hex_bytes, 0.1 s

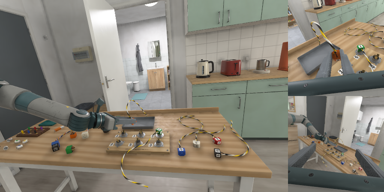R 222 68 58, -53 7 85, 85 0 53, 128. L -103 307 616, 69 40 60, 66 0 -75, 24. Camera 1233, -3 28 96, 99 12 0

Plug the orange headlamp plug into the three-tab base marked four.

7FF8038038008008000007F57DC7D27247E5867FF9
